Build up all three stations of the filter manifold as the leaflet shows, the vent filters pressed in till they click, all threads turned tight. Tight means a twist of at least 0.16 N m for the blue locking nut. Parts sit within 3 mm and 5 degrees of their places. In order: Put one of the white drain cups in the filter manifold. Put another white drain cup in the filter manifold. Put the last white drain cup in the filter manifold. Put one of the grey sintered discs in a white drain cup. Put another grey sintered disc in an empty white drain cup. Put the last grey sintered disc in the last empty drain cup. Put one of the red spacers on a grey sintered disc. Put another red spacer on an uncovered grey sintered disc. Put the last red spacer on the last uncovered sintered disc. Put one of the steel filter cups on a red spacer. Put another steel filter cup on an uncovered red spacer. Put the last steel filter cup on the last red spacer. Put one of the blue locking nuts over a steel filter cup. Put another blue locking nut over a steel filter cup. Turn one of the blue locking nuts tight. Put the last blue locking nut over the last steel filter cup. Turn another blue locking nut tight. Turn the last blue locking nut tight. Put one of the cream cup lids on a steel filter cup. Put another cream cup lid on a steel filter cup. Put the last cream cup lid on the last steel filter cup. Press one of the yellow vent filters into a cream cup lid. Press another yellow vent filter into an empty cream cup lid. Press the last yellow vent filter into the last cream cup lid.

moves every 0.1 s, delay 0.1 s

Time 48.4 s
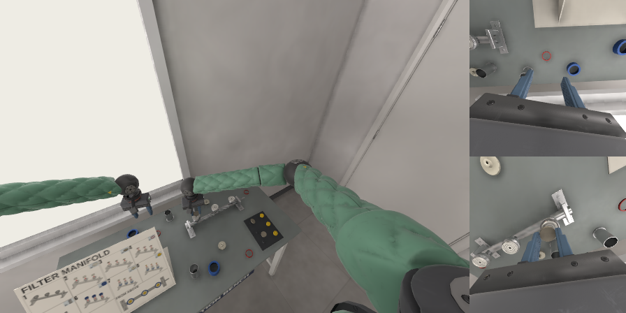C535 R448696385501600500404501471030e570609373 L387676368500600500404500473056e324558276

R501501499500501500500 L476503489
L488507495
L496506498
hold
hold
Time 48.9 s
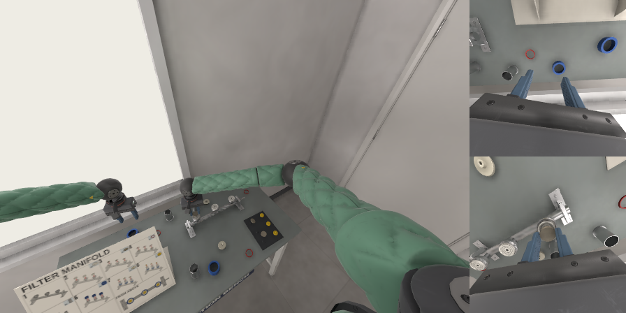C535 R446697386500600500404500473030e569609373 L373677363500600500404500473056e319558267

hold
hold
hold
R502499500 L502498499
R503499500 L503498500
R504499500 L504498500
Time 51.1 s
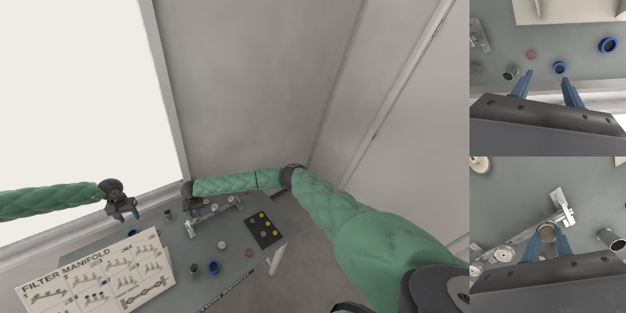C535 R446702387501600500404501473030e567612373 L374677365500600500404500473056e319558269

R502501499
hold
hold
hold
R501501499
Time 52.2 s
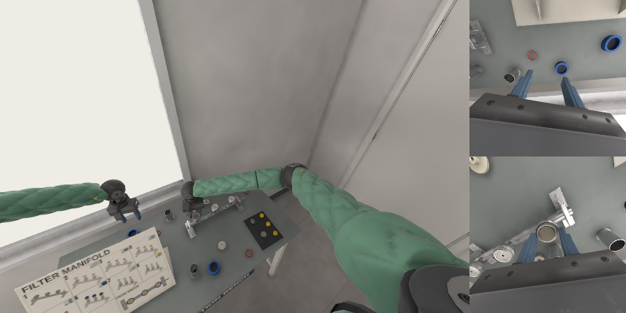C535 R447703386500600500404500473043e568612372 L376680365500600500403500477056e320560271

R502491499 L524534511500517500500
R504486498500500500506 L522537509501518500500e520523533
R515487496500499500500 L517541507501518500500e520524530
R529491494 L512542505501518500500e520527527
R542497493500498500500 L508541502500517501500e519527523
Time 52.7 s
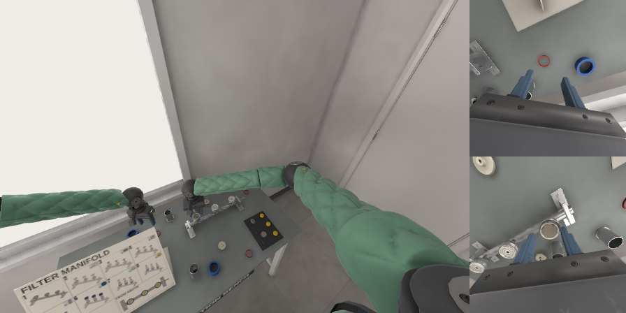C535 R449699385500600500404500473049e572610372 L387700370501600500400501509056e329569285

R550503492500498500500 L505538501500516501500e518526520
R553507492500498500500 L504530500501512500500
R552509491500498500500e540499491 L502520500501508500500
R551508491500498500500e538498490 L500510499500505500500
R553508492500498500500e540496488 L500505498
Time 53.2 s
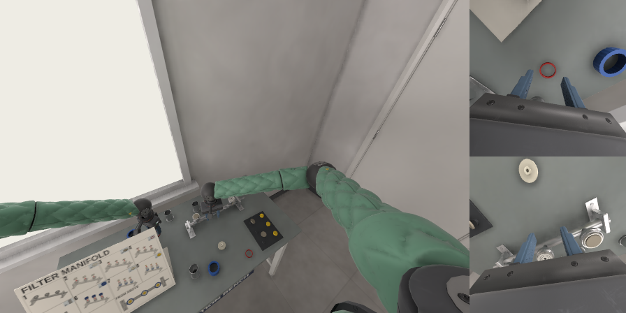C535 R474701381500600500405500469049e595608368 L389718372500600500406500534056e334580292

R551508492500497500500e538496487 L501501499
R553508491e539495486
R553508491499498500500e539495484
R554508492499498500500e537493483
R553509492500498500500
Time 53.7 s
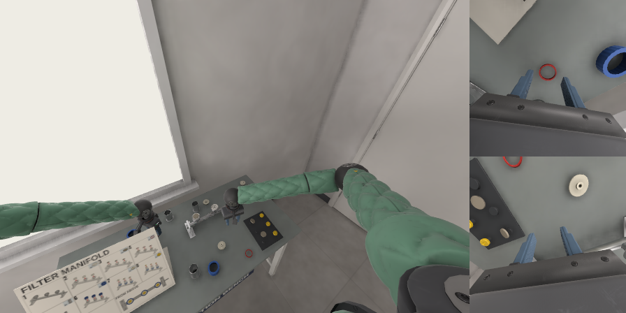C535 R502705377500600500406500465049e620604360 L388720372501600500407501536056e335581292

R552508492500498499500
R552508491500498499500
R551509491500498500500e532491480
R547512492500498500500e527492482
R541513494500498500500e520495485
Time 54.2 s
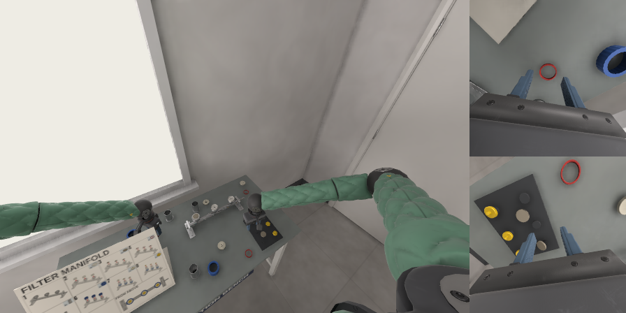C535 R530711373500600500408500462049e641599348 L388720372500600500407500536056e334581293

R528513495500498500500
R515512497
R507509498
R502504498
hold
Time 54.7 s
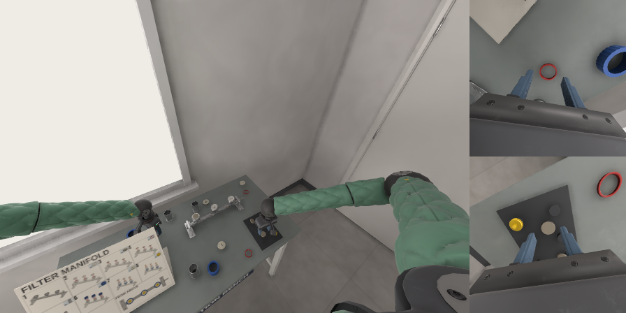C535 R544718372500600500409500459049e648598342 L388720372500600500407500536056e334581293

R499499499
hold
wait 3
L499499499
R498499499 L498499498
R497499498 L498499498
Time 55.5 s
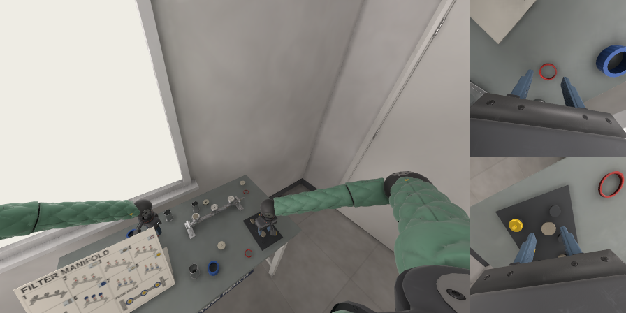C535 R544719372500600500409500459049e648598342 L388720372500600500407500536056e334581293

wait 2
R500498499
hold
R500502499
R500506499
R500509499
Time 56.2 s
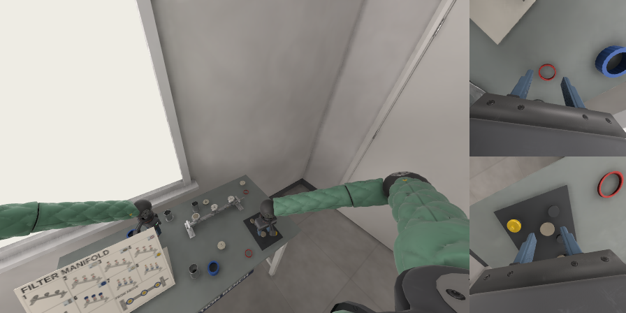C535 R543720372500600500409500459049e648599342 L388720372500600500407500536056e334581293

R500511499
R500509498
R500506498500500500460
R500502499500500500460
R500500499500501500460
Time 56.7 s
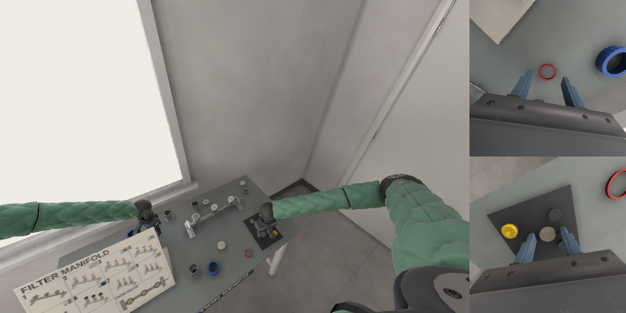C535 R544725371500600500409500459041e647601342 L388720372500600500407500536056e334581293

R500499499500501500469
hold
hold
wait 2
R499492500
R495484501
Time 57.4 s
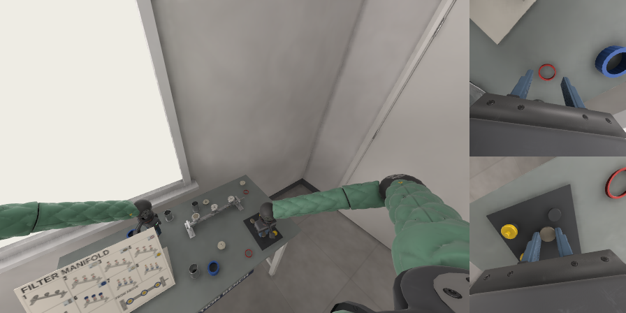C535 R544725371500600500408500460030e646602342 L388720372500600500407500536056e334581293

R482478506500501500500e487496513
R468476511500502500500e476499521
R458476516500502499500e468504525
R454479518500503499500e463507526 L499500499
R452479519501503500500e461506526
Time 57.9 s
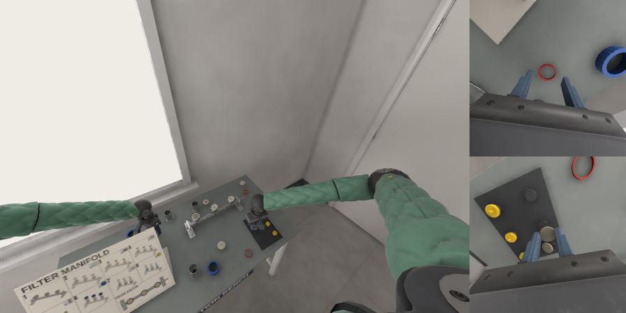C535 R529714378500600500407500463030e640600349 L387720372500600500407500536056e334581293

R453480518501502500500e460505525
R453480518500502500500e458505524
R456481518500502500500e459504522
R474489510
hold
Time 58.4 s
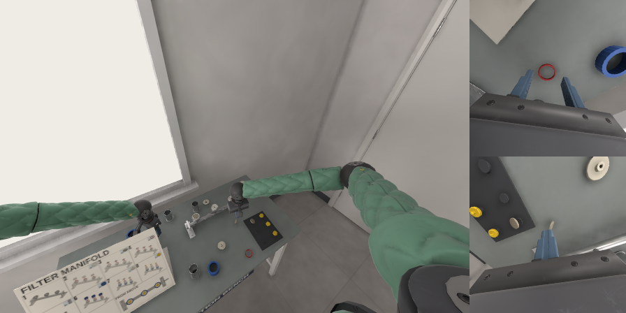C535 R505704387501600500406501467000e621602360 L388720372500600500407500536056e335581292

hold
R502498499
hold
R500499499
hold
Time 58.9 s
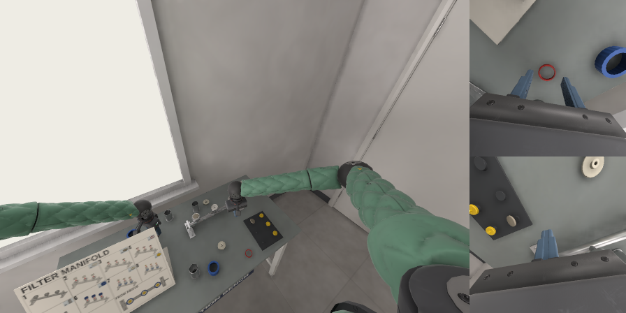C535 R504704388500600500406500467000e619602361 L388720372500600500407500536056e334581292

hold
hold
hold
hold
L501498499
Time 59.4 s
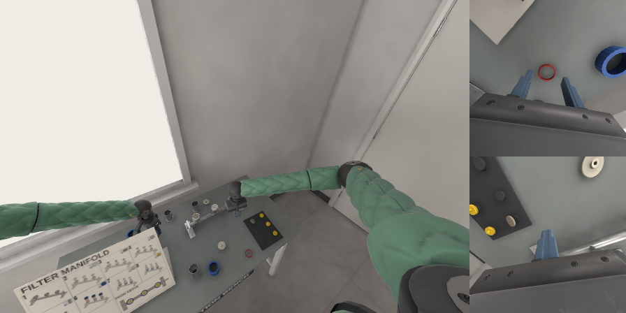C535 R504704388501600500406500467000e619602361 L388720372500600500407500536056e335581292

R501499499500500500540
R501499499500500500540
R501499499500500500540
R500499499500500500540
R500498499500500500528
hold
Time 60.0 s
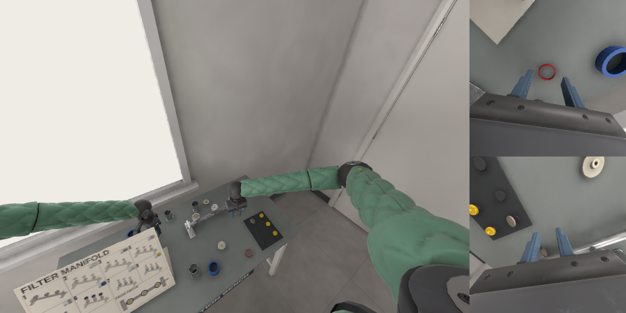C535 R504704388501600500406500467040e619602361 L388720372500600500407500536056e334581292

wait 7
R501499499
R502499499
hold
hold
hold
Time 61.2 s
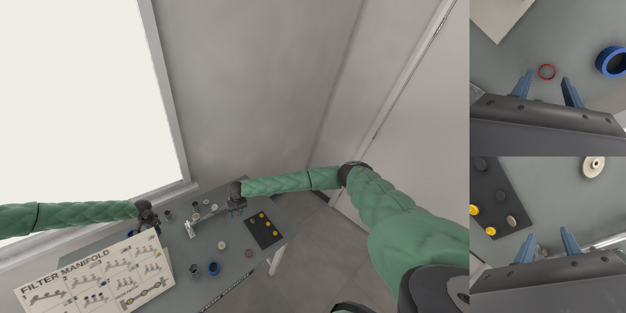C535 R505704388501600500406500467049e619602361 L388720372500600500407500536056e334581292

R503500503507498503464
R505501507513495507500
R508502511515494508500
R509503515515495508500
R510507521516495508500
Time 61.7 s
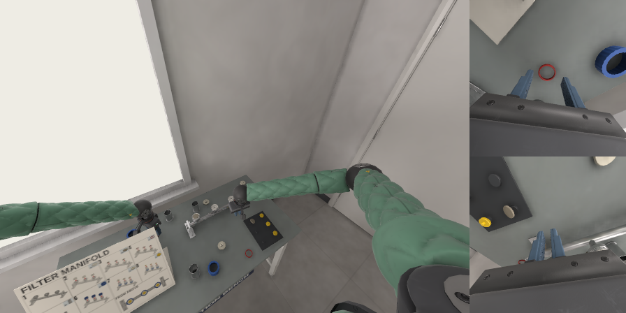C535 R507705393489597520409498459013e627602356 L388720372500600500407500536056e334581292

R510509526516494508500e512505490
R507512527516494508500e508508491
R504515527516494509500e504514491
R500515522516494509500
R498512517516495508500
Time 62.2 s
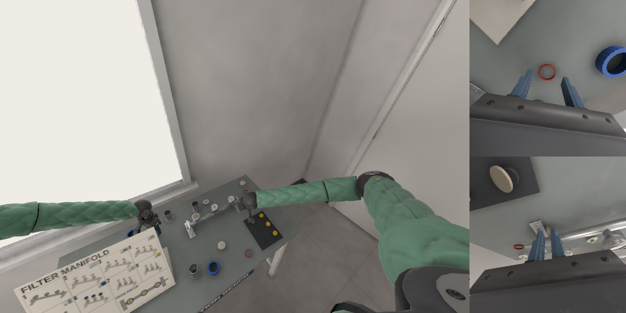C535 R510712406473586543414498450013e633605351 L388720372500600500407500536056e334581292

R496509510516495508500
R497506505515495508500
R498503501509497505500
R499499499503499502500
hold
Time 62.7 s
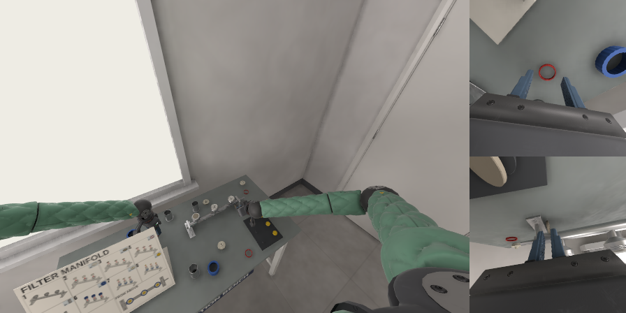C535 R508715411460571558418500443013e636616343 L388720372500600500407500536056e334581293

hold
hold
hold
R498503501
R495506504
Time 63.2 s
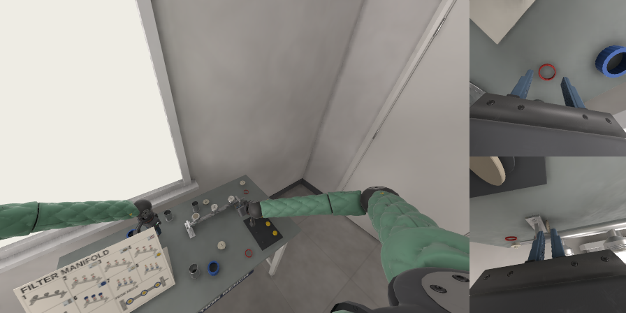C535 R508716411459571558418500443013e636617342 L388720372500600500407500536056e334581292

R494508506
R494508506e484505508
R495508506e485504508
R496506506
R497505504
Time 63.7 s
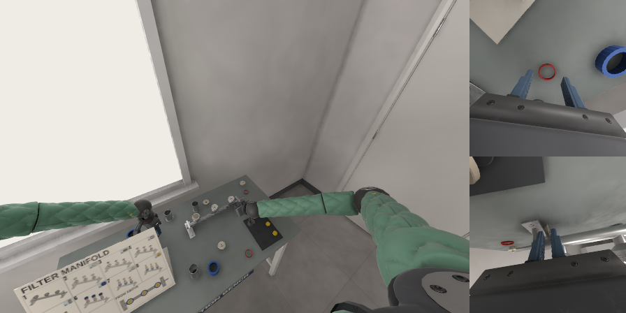C535 R505721415459571558418500443013e632619344 L388720372500600500407500536056e334581292

R498503502501500500487
R499501500
R500499500500501500500
hold
R500499499
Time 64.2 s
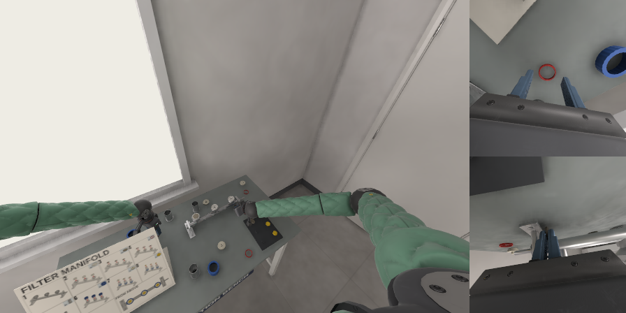C535 R504723416460571558417500444004e630621344 L388720372500600500407500536056e334581292

hold
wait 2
R501497497
R502496495499500501500
R504495494495504505500
R504495493491508509500
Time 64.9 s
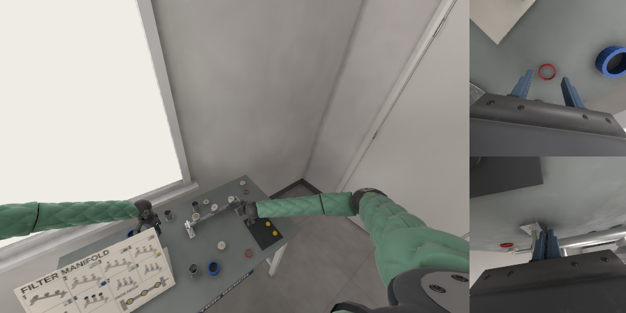C535 R505722415459571558417498444004e631621344 L388720372500600500407500536056e334581292

R504493490489509510500
R505492487488510510500
R505491484488510510500e506496498
R503491481489509510500e507497497
R500491478489509511500e506500495
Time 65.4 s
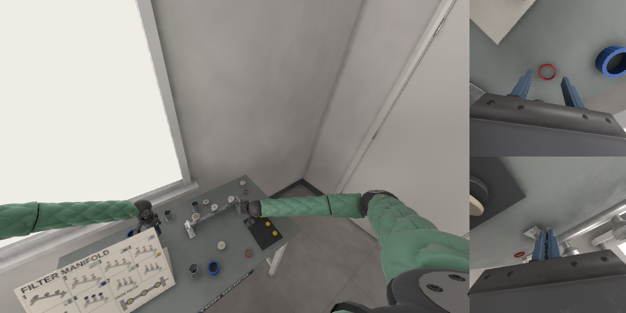C535 R508718409456575550411471464004e636619341 L388720372500600500407500536056e334581292

R497492476488510511500
R494493477488510510500
R490497477489509510500
R488500480489509510500
R488504483489509510500
